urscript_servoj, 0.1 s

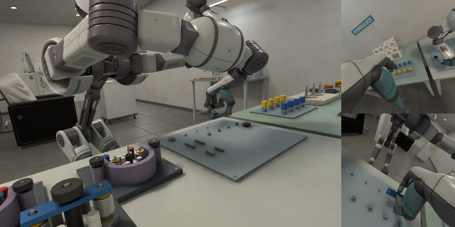R joints 134 17 -108 82 -39 86 75, 657 68 35, -4 1 -100, -95 32 4, 5, tips 24 38 133, 27 73 135, 9 54 83. L joints 122 78 -43 126 90 -102 44, 539 381 347, 0 0 -100, -100 0 0, 119, tips 22 14 152, 30 -130 154, 6 -130 154. Torso joints 334. Camera 940 -677 241, -55 80 -23, 83 55 -7
servoj([2.3376, 0.2968, -1.8776, 1.4390, -0.6851, 1.4939, 1.3171]) # right
rq_move(244) # right
set_thumb([0.024, 0.038, 0.133]) # right
set_index([0.027, 0.073, 0.135]) # right
set_middle([0.009, 0.054, 0.083]) # right
servoj([2.1351, 1.3692, -0.7453, 2.1906, 1.5647, -1.7785, 0.7676]) # left
rq_move(0) # left
set_thumb([0.022, 0.014, 0.152]) # left
set_index([0.030, -0.130, 0.154]) # left
set_middle([0.006, -0.130, 0.154]) # left
set_torso([0.334])

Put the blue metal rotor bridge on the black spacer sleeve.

servoj([2.3613, 0.4061, -1.8930, 1.5233, -0.6911, 1.5114, 1.2946]) # right
rq_move(255) # right
set_thumb([0.025, 0.046, 0.130]) # right
set_index([0.028, 0.066, 0.132]) # right
set_middle([0.009, 0.054, 0.080]) # right
servoj([2.1314, 1.3713, -0.7470, 2.1930, 1.5630, -1.7752, 0.7676]) # left
set_torso([0.336])
